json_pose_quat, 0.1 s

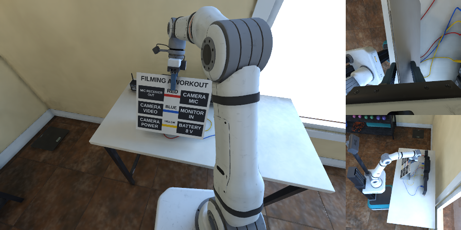R 534 184 1115, -35 5 -93, 93 -11 -36, 34. Base. Camera 2 155 1520, 66 4 -75, 6 -100 0
{"arm": {"position": [0.534, 0.184, 1.115], "rotation": [0.137, -0.735, -0.654, 0.118], "gripper": 0.034}, "base": [0.000, 0.000, 0.000]}

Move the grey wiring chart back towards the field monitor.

{"arm": {"position": [0.550, 0.135, 1.115], "rotation": [0.135, -0.732, -0.657, 0.120], "gripper": 0.000}}
